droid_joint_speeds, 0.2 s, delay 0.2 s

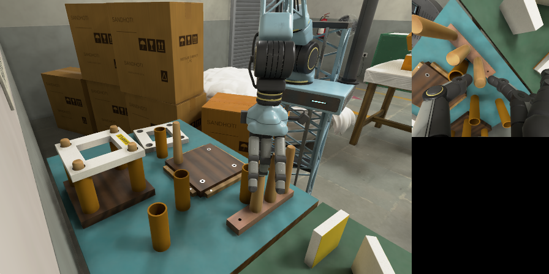R joints 8 30 25 114 -19 36 -2, 654 132 1074, 5 4 -100, 86 50 6, 32, tips 0 -30 175, 30 124 157, 0 26 178, -30 121 160. Torso joints 627. Base. Camera 1185 343 1453, -70 -53 -47, -60 80 0

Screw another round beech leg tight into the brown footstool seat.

[-0.01, 0.01, 0.00, -0.01, 0.00, 0.00, 0.00, 0.95, 0.000, 0.054, -0.018, 0.000, -0.030, 0.022, 0.000, -0.082, -0.024, 0.000, -0.026, 0.025, 0.000, 0.000, 0.000, 0.00]
